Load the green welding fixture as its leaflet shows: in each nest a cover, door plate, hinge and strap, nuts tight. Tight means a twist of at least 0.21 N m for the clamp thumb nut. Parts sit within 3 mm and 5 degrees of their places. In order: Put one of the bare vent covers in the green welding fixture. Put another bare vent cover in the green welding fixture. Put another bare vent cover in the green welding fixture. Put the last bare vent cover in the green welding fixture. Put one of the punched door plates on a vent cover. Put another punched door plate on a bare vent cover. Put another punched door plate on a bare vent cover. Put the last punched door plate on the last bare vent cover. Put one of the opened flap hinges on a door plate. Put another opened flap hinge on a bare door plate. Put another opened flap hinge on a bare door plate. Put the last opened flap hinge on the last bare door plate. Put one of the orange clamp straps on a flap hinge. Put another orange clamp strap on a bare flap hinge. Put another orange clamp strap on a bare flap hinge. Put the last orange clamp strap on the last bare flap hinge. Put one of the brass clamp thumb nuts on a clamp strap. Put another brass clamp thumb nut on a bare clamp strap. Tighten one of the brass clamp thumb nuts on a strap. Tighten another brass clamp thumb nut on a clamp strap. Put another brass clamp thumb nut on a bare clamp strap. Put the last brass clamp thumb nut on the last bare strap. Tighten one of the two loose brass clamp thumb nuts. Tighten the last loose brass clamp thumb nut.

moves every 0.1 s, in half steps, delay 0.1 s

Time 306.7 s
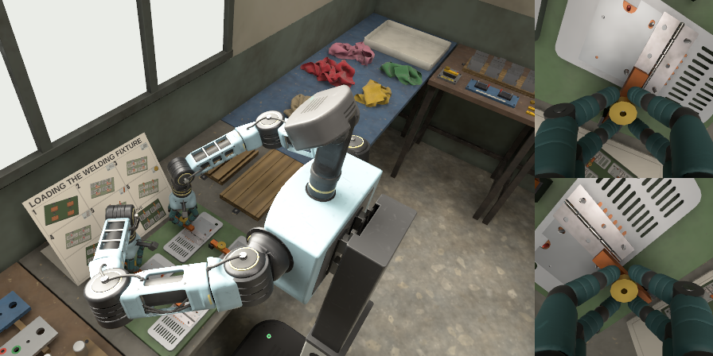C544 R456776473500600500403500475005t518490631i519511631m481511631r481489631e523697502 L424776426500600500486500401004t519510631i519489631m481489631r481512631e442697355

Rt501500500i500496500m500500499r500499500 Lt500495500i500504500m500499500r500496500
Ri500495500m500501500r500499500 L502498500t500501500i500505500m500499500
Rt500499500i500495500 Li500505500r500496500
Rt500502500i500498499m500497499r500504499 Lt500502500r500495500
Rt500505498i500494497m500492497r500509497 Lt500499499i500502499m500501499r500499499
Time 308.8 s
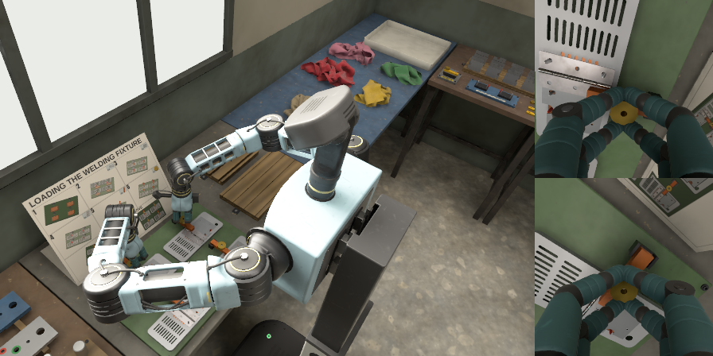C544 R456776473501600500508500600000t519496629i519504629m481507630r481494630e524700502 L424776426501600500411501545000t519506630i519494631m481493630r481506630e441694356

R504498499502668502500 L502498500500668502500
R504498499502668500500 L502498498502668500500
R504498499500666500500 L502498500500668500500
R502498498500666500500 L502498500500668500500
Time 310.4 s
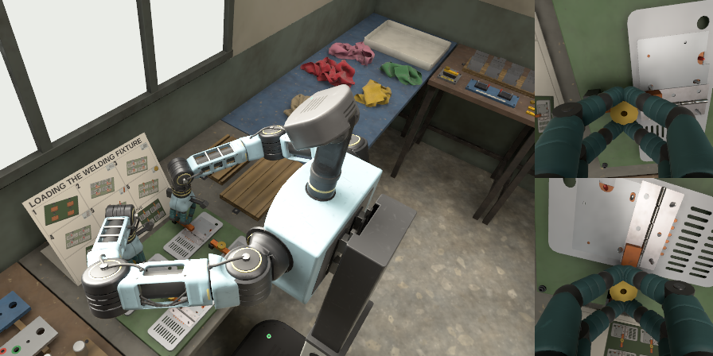C544 R456776473500600500456500410000t519496629i519503629m481505629r481496630e527709500 L424776426500600500567500425000t519506630i519494631m481493630r481506630e441691357

hold
Lt499494498i500511495m500507497r500491496
Lt499496498i500509496m500505497r500493497
hold
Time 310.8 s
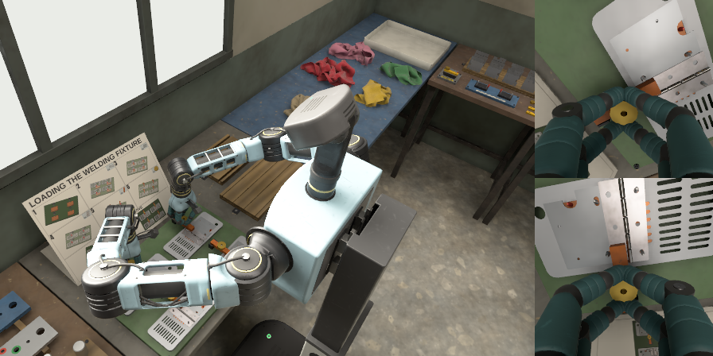C544 R456776473500600500431500427000t519496629i519503629m481505629r481496630e527710500 L424776426500600500541500409000t519506630i519494631m481493630r481506630e441691357

Rm500491496 L502498500
R504496501500496500500t499501499i500496497m500495497r500505497 L502498500500498500500t500498499i500505497m500503498r500497498
R504496501500492500500t499495501i500504500m500503500r500497500 L502498500500492500500t500504500i500498499m500498500r500503500
R504498501500478500500t500491502i500510502m500508501r500491501 L502498500500478502500t500507501i500493500m500494501r500508501
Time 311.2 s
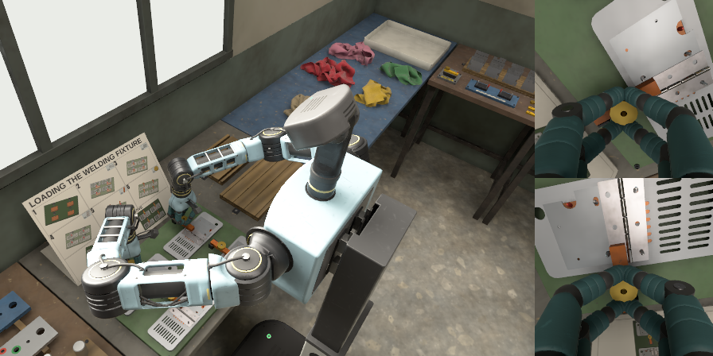C544 R456776473500600500431500427000t519496629i519504629m481505629r481496630e527710500 L424776426500600500541500409000t519506630i519494631m481492630r481506630e441691357

R504498499500462500500t500490502i500510502m500509502r500490501 L502496500500460502500t499507501i500492500m500494501r500508501
R502496498500426500500t500492502i500510502m500509502r500490502 L504496501500426502500t499506501i500492501m500494502r500508502e499498504
R502496498500390500500t500497500i500508501r500494501 L504496499500390500500m500497501r500505501
R502494500500362500500i500502500m500503500r500499500 L502496498500362500500t500501500i500499500r500501500
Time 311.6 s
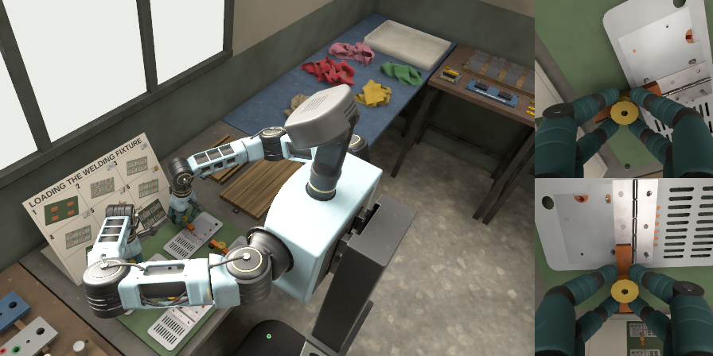C544 R456776473500600500445500416012t519486631i519513631m481513631r481486631e527709500 L424776426500600500557500418011t518514631i519487631m481487631r481514631e441691357

R502494500500348500500t500501500i500499500m500499500r500501500 L502494500500348500500t500499500
R504496501498342500500 L502494500500342500500i500501500e499500504
R502496500500338500500 L504496501500338500500r500499500
R502498500500338500500i500499500 L504496501500338500500m500501500
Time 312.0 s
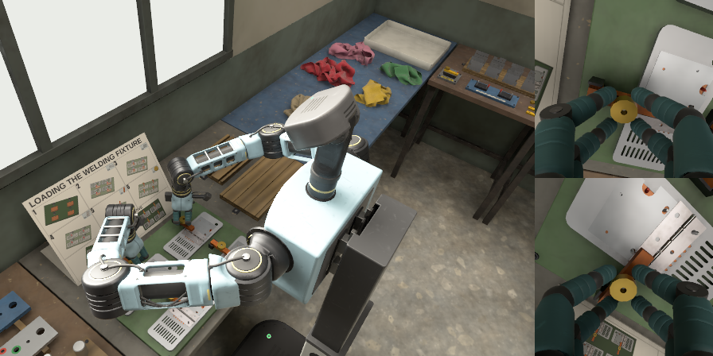C544 R456775473500600500517500401014t519486631i519515631m481515631r481485631e526706501 L424776426500600500598500478013t518514631i519485631m481485631r481515631e441691357

R502498500500338500500 L502498500500338500500
R502498500500338500500 L502498498500338500500
R504498501500338500500 L502498500500338500500
R504498501498336500500 L502498500500336502500
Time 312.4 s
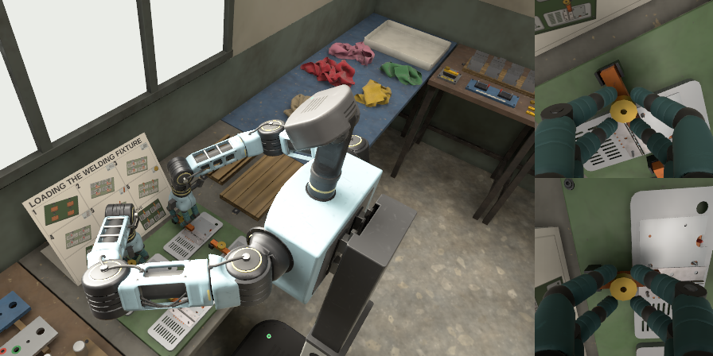C544 R456775473500600500585500448013t519486631i519514631m481514631r481486631e525704501 L424775426500600500581500559012t518514631i519486631m481486631r481514631e441692357

R504498501500336500500 L504498501498336502500e499500506
R502498500500336500500 L504498501498336500500
R502498498500338500500 L504498501500338500500
R502498500498338500500 L502498500500338500500
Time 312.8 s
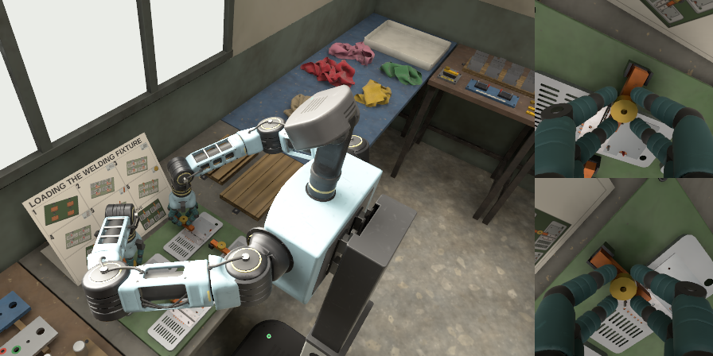C544 R456775473501600500595499531013t519486631i519514631m481514631r481486631e525702502 L424775426500600500508500600012t518514631i519486631m481486631r481514631e441693357

R504498501498338500500 L502498500500338500500
R504500501498338500500 L502500498498338500500
R504498501500338500500 L502500498498338500500
R502498500500338500500 L502498500498338502500
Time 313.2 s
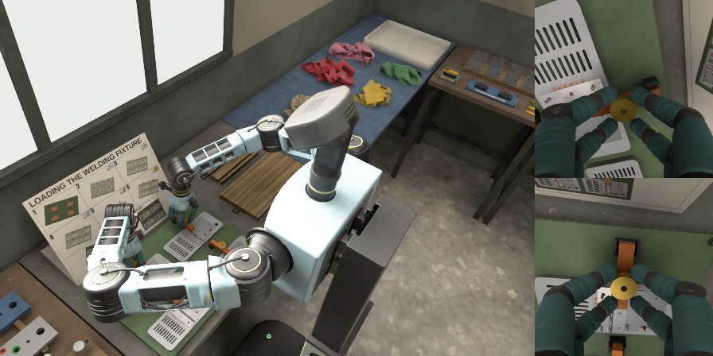C544 R456775473501600500539500592013t519486631i519514631m481514631r481486631e524701502 L424775426501600500430500571012t518514631i519486631m481486631r481514631e441694356

R502498500500336500500 L504498501500336502500e502506502
R502500500498336500500 L504500501500336502500
R502500500498336500500 L504500501500336500500
R504502501498338500500 L502500500500338500500
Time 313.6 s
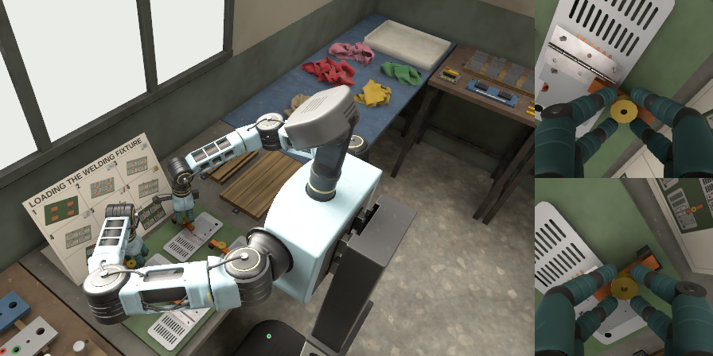C544 R456775473500600501456500590013t519486631i519514631m481514631r481486631e523699502 L424775426500600500400500493012t518514631i519486631m481486631r481514631e442695356

R504502501500338500500 L502502500500338500500e499504506
R502502500500338500500 L502502500500338500500
R502502500500346500500 L502502500500346500500
R502500500500384500500 L504500501500384500500
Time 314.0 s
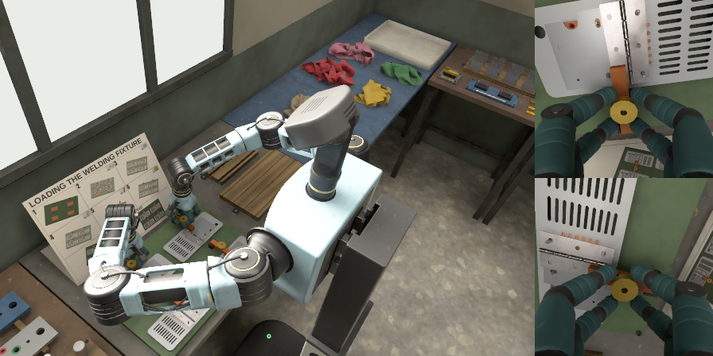C544 R456776473500600500403500526013t519486631i519514631m481514631r481486631e523698502 L424776426500600500439500420012t518514631i519486631m481486631r481514631e442696356

hold
hold
hold
hold
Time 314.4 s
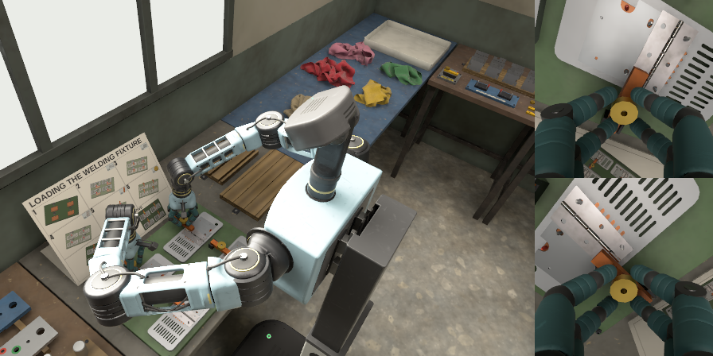C544 R456776473500600500403500477013t519486631i519514631m481514631r481486631e523698502 L424776426500600500485500401012t518514631i519486631m481486631r481514631e442696356

hold
Rt500505500i500495500m500495500r500505500 Lt500495500i500505500m500505500r500495500
hold
Rt500505500i500495500m500495500r500505500 Lt500495500i500505500m500505500r500495500
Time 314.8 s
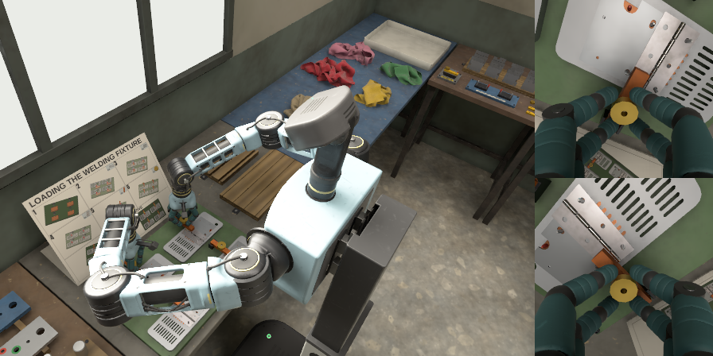C544 R456776473500600500403500476008t519488631i519512631m481512631r481488631e523698502 L424776426500600500486500401007t518512631i519488631m481488631r481512631e442696356

Rt500505500i500495500m500494500r500505500 Lt500499500i500505500m500505500r500495500
Rt500505500i500495500m500494500r500501500 Li500505500m500501500r500494500
R504500501t500502499i500497499m500497499r500503499 Lt500499499i500503499m500502499r500496499
Rt500504497i500493496m500493496r500508496 Lt500495498i500504498m500507497r500495497
Rt500505497i500491495m500491495r500511495 Lt500492497i500509496m500512495r500491495
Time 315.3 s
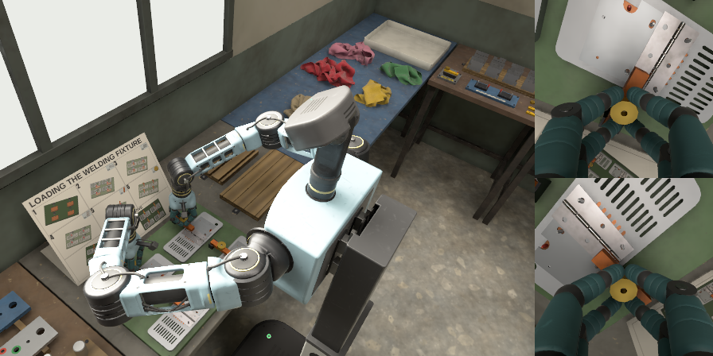C544 R456776473500600500403500476000t519493632i519509632m481508632r481490632e523697502 L424776426500600500486500401002t518510631i519492632m481490632r481508632e442696356

R504498501500508500500 L502498500500508500500t500490496i500512494m500514493r500488493
R504498501500548500500t499505498i500491496m500492496 L502498498500548500500t500492497i500510495m500511495r500490495
R504498499500596500500 L502498498500596500500t500494498i500507497m500508497r500492497
R504498499500634500500 L502498498500634500500t500495498m500508497
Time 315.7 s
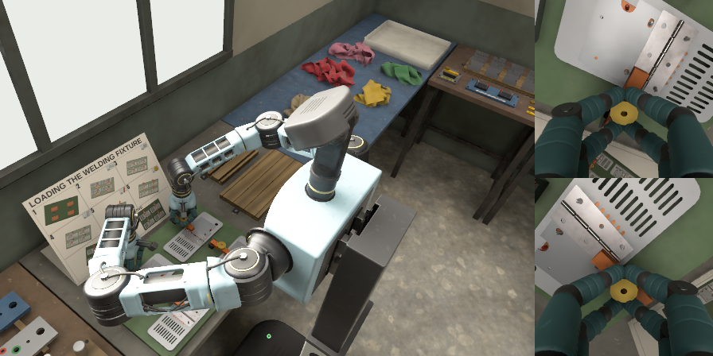C544 R456776473500600500402500481000t519494630i519507631m481507631r481493631e523698502 L424776426500600500480500402000t519507630i519494630m481493630r481506630e442696356

R504498501500654500500t500505498i500491496m500491496r500509496 L502498498500654500500t500494498i500509496m500510496r500491496
R504498501500662502500t500506497i500489495m500490495r500510495 L502498498500662500500t500493497i500511495m500511495r500489495
R504498501500666502500t500507497i500488495m500488495r500512495 L504498499500666500500t499492497i500512494m500513494r500488494e497488508
R504498501500668502500i500487494m500488494 L504498499500668500500i500513494
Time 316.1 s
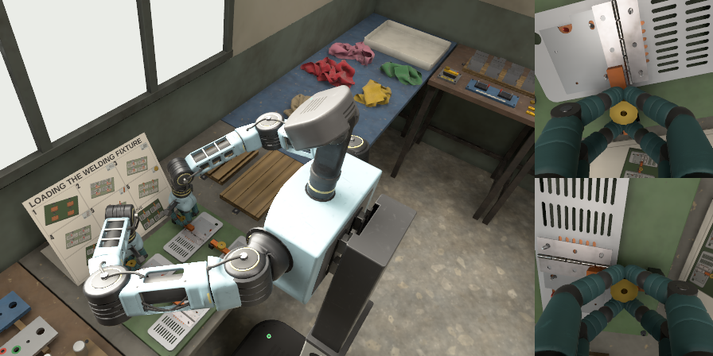C544 R456776473501600500415500552000t519494630i519507631m481507630r481493630e523699502 L424776426500600500420500441000t519506630i519493631m481494631r481506631e442696356

R504498501500668500500 L504498499500668500500
R504498499500668500500 L502498498502668500500
R504498499500668500500 L502498498502668500500r500488494
R504498499502668500500 L502498498502668500500
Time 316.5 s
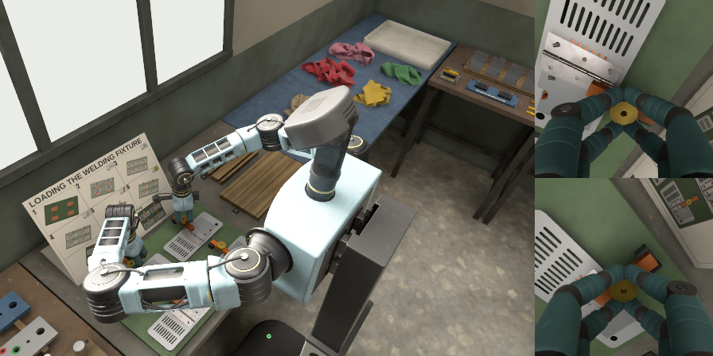C544 R456776473500600500486500599000t519494630i519507631m481506630r481493631e524700502 L424776426500600500403500524000t519506631i519493631m481494631r481506630e441694356

R504498499500666500500 L502498498500668502500
R504498499500666500500 L502498500500668502500e499492508
R504498499500666500500 L502498500500666500500
R504498499500668500500 L502498500500666500500
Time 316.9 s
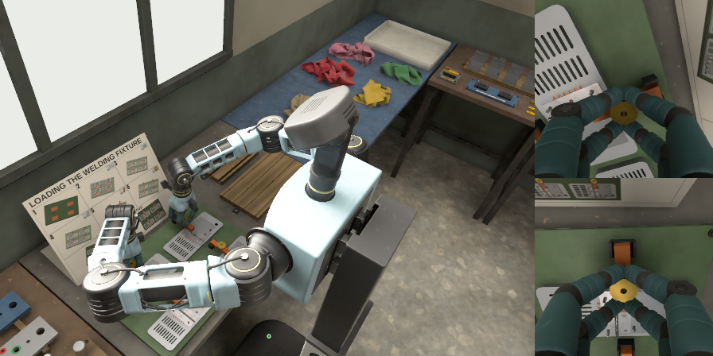C544 R456776473500600500567500574000t519494630i519507630m481506630r481493631e524702502 L424776426500600500457500590000t519506631i519493631m481494631r481506630e441694356

R502498498500668498500 L502498498500666500500
R502498498500668498500 L502498498502668500500
R502498498500668500500 L502498498502668500500
R504498501502668500500 L502498500500668500500e499494506
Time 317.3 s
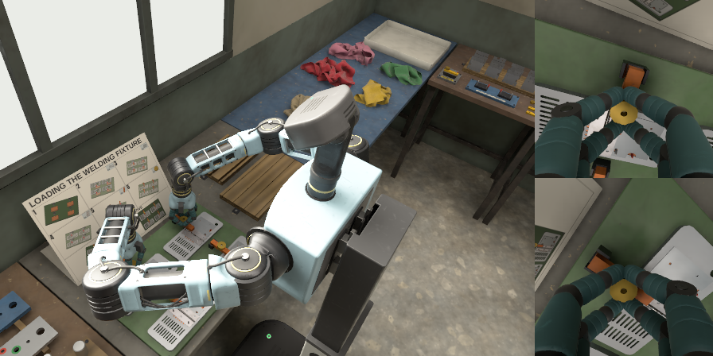C544 R456776473500600500600500495000t519494630i519507630m481506630r481493631e525703502 L424776426500600500542500591000t519506631i519493631m481494631r481506630e441693357

R504498501502668500500 L502498500500668500500
R504498501500668500500 L502498500500668500500
R504498501500666500500 L502498500500668500500
R504498501500666500500 L502498500500668500500
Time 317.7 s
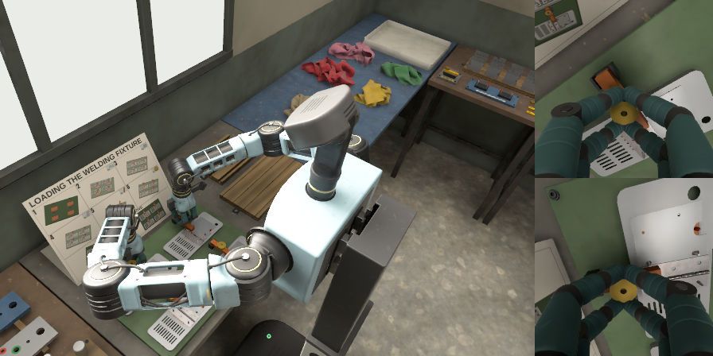C544 R456776473500600500560500420000t519494630i519507630m481506630r481493631e526705501 L424776426500600500597500525000t519506631i519493631m481494631r481506630e441692357

R504498501500666500500r500512494 L502498498500668500500e496492510
R504498499500668500500 L502498498500666500500
R504498499500660500500 L502498498500658500500
R504498499500620500500 L502498498500618500500
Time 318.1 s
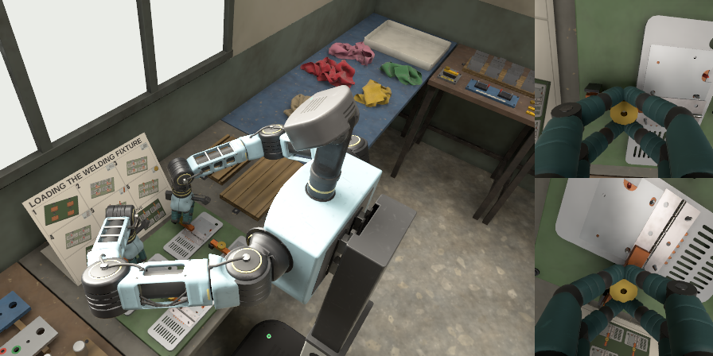C544 R456776473500600500477500403000t519494630i519507630m481506630r481494631e526708501 L424776426500600500581500441000t519506631i519493631m481494631r481506630e441691358

hold
L502498500500532500500
hold
hold
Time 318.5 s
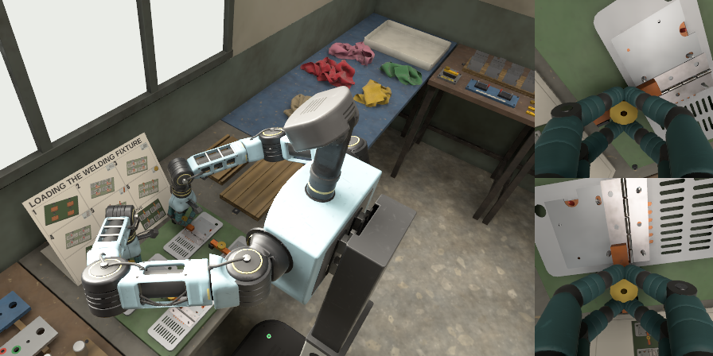C544 R456776473500600500432500427000t519494630i519507630m481506630r481494630e527710500 L424776426500600500542500409000t519506631i519493631m481494631r481506630e441691358

hold
hold
R504498499500496500500i500488495m500489495 L502498498500496500500
R504498499500490500500t499503498i500493496m500493496r500507496 L502498498500490500500t500496497i500508496m500507496r500492496
R504498499500478500500t499497500i500501499m500502499r500499499 L502498498500478500500t500503499i500499499m500499499r500501499
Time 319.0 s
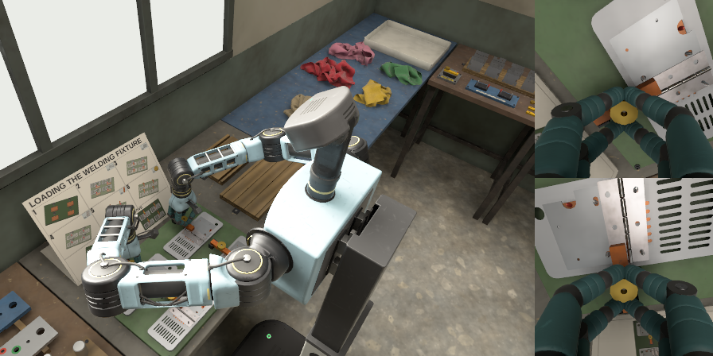C544 R456776473500600500431500428000t519494630i519507631m481506630r481494630e527710500 L424776426500600500541500409000t519506631i519493631m481494631r481506630e441691358

R504498499500460500500t500492501i500507501m500507501r500493501 L502498498500462500500t499507500i500493500m500493500r500507500
R504496499500424500500t500492501i500507501m500508501r500493501 L504496499500426502500t499507501i500492501m500492501r500508501
R502496498498388500500t500492501i500507501m500508502r500493501 L504494499500390502500t499506501i500492501m500492501r500508501
R502494498498360500500t500497500i500504500m500506501 L504494501500362500500i500494501m500496501r500504501
